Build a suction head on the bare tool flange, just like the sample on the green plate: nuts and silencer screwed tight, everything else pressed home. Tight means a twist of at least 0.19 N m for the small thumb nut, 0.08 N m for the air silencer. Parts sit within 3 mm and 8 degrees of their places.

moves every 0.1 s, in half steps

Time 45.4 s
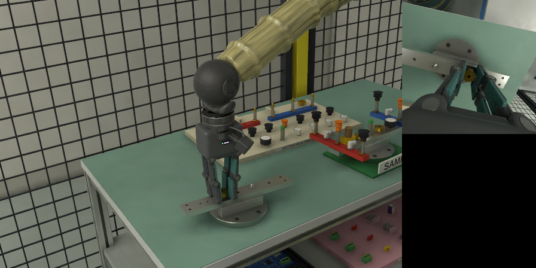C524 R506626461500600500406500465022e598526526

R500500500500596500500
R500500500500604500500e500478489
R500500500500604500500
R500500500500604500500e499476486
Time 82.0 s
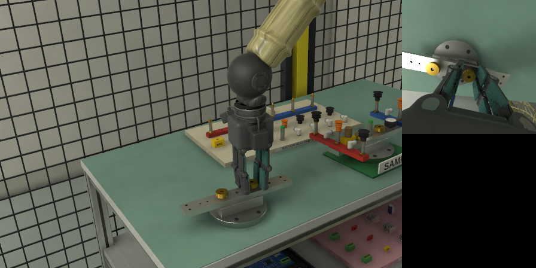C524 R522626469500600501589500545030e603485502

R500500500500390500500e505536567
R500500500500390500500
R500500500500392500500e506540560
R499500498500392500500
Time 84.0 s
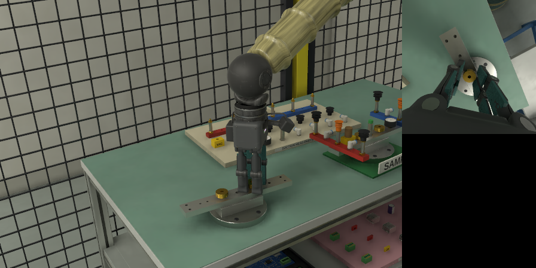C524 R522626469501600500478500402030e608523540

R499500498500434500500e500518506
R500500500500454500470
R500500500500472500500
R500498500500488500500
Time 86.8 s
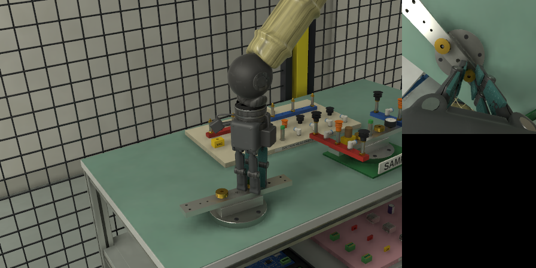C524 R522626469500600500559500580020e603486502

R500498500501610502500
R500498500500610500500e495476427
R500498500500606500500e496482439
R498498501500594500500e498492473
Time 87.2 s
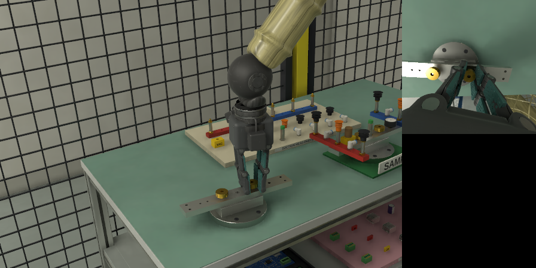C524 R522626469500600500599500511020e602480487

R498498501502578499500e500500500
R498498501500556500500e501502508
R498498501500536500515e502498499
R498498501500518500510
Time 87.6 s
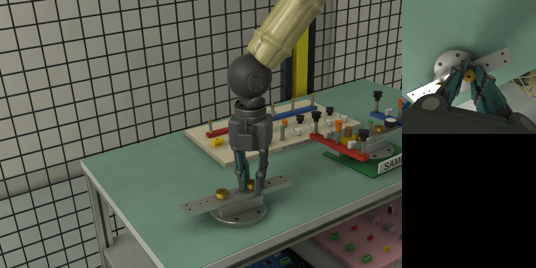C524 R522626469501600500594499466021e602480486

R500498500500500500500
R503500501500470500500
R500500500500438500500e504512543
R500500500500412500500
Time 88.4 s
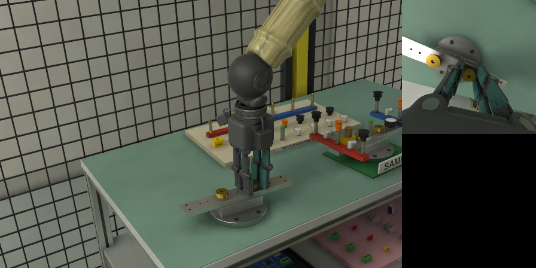C524 R522626469500600501584499554030e604487505

R500502500500392500500e506538564
R500500500500390500500
R500500500500390500500e507540557
R501500497500392500500
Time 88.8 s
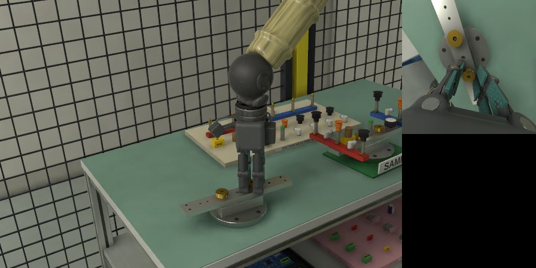C524 R522626469499600500507500600030e605496518

R501500497500392500500e505542547
R500500500502390499500
R500502500502390499500e504544539
R500500500500394500500
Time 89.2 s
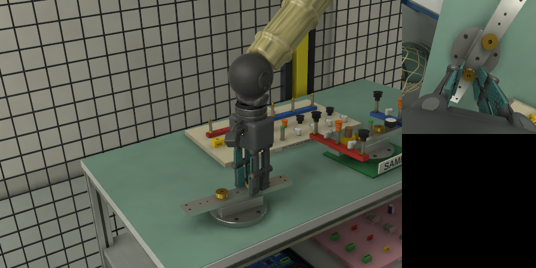C524 R522626469499600500439499579030e606505528

R500502500500396500500e504540533
R500502500500396500500
R501500497500396500500e503534525
R499500498500396500500
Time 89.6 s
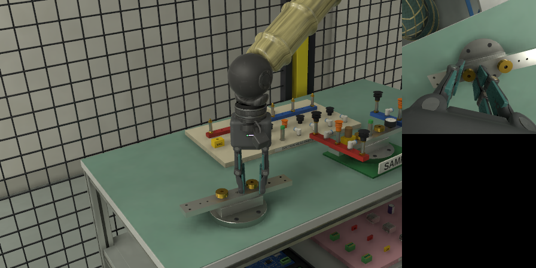C524 R522626469500600499401500512030e607512534

R500500500500396500500e501534519
R502500499500396500500
R502500499502396499500e502530516
R500502500500396500500
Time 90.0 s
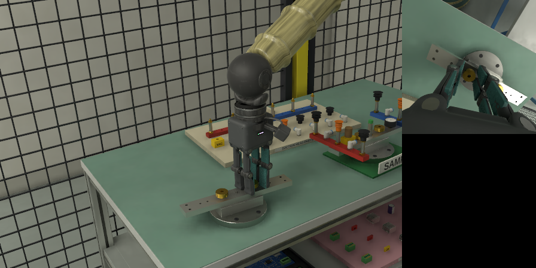C524 R522626469500600499422500438030e608519538

R500502500500396500500e503526514
R500500500500402500500
R499500498500414500500e501522508
R499500498500434500500
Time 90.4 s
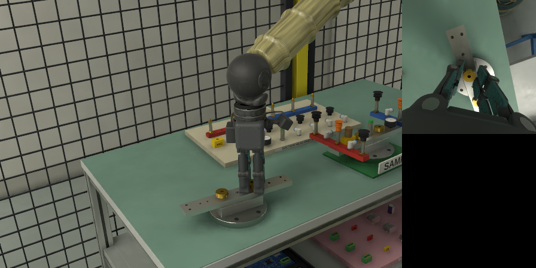C524 R522626469501600500493500400030e608524540

R500500500500454500470
R500500500500472500500
R502500499500488500500
hold
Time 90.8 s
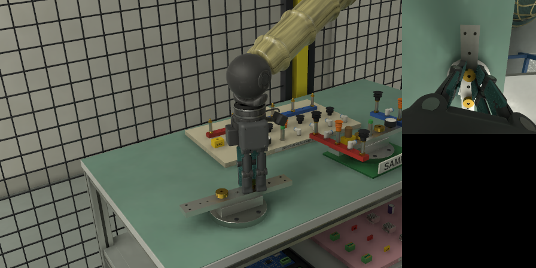C524 R522626469501600500517500401022e608525541

hold
R500500500500528500500e501502502
R500500500500558500500
R500500500500582500500e496484491
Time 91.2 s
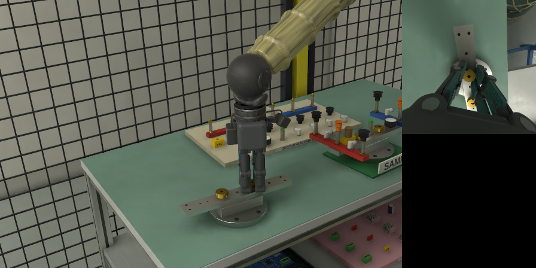C524 R522626469501600500496500400022e608524540

R500500500500598500500e499480492
R500500500500602500500
R500500500500602500500e497476486
R500500500500604500500
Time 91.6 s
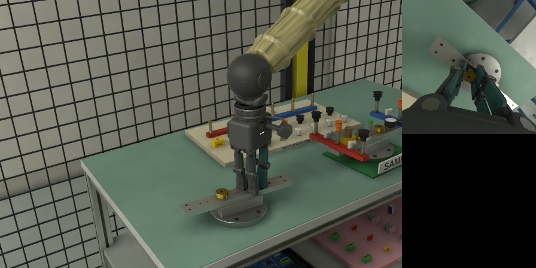C524 R522626469500600499429500430021e608519538

R500500500500604500500e499474486
R500500500500604500500
R500500500500604500500e498472484
R500500500500604500500
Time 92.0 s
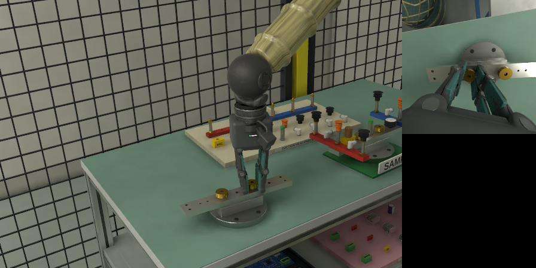C524 R522626469500600500400500501021e607513534

R500500500498604501500e498466477
R500500500499606503500e497466475
R500500500501608502500
R499500498499592503500e498466473
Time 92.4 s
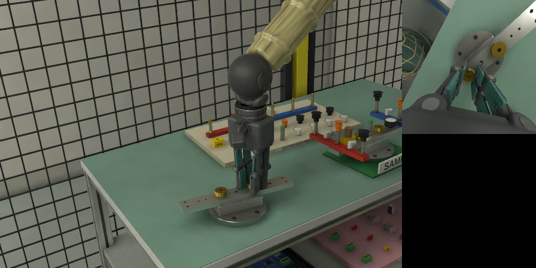C524 R522626469500600500431500572021e606505528

R499500498499564503500
R497500499501544502500
R497500499501538502500e499486487
R497500499501536502500
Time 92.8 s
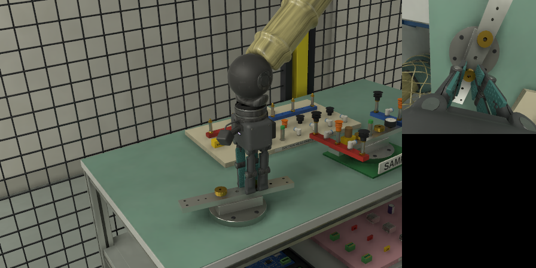C524 R522626469500600500461500592021e606502524

R497500499501536502500
R497500499501536502500
R497500499501536502500
R497500499501536502500e499486487
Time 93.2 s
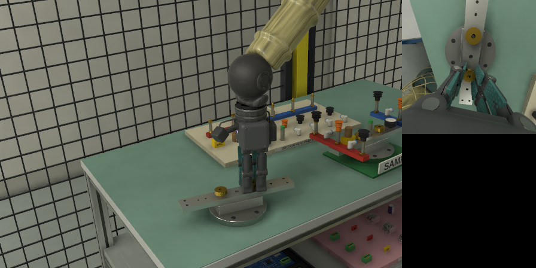C524 R522626469500600500487500599021e605498521

R497500499501536502500
R497500499501536502500
R497500499501536502500
R497500499501552502500e499480475
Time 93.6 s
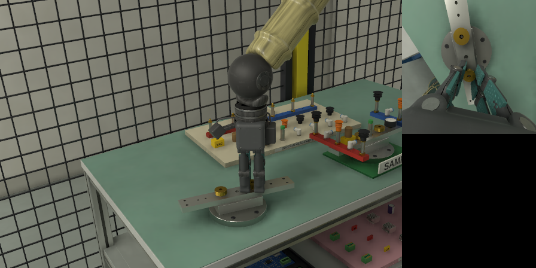C524 R522626469500600500514500599021e605496518

R497500499501582502500
R498500501501586502500e495468455
R497500499501562502500
R498500501501544502500
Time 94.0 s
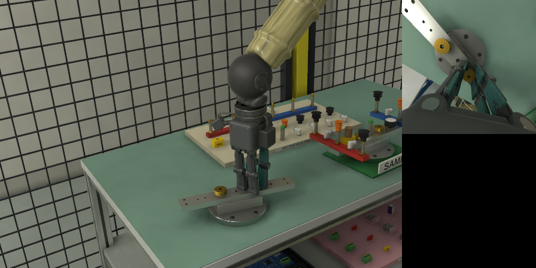C524 R522626469501600500563500578021e604490510

R498500501501538502500
R498500501501536502500e498488479
R498500501501536502500
R498500501501546502500
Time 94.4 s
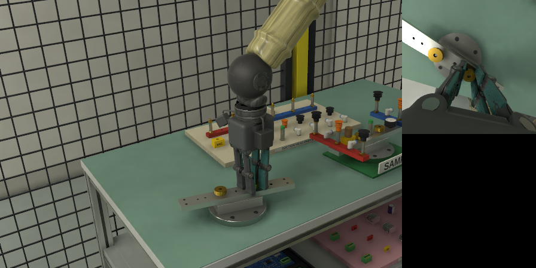C524 R522626469501600500584500554021e604488506

R498500501501560502500e497480460
R498500501503562501500
R498500501503548501500e498486467
R498500501503528501500
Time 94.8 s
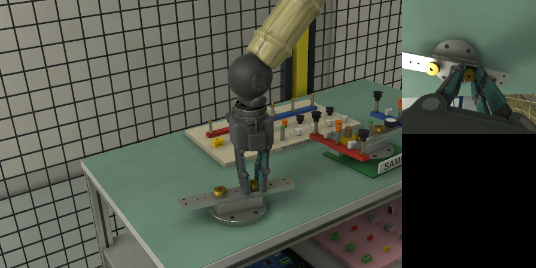C524 R522626469501600500599499516021e603484499

hold
R499500503503504501500
R500500500500500500500
hold
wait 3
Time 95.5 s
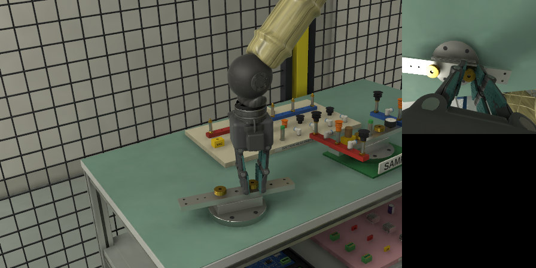C524 R522626469501600500599499511021e603484498

R500500500500518500500
R500500500500536500500
R500500500500542500500
R500500500500540500500
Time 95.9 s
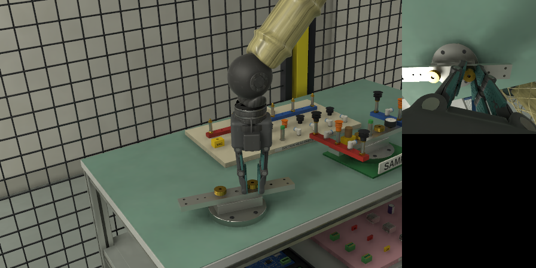C524 R522626469501600500600499492021e603483494

R500500500500536500500e499494481
R500500500500530500500
R500500500500520500500
hold
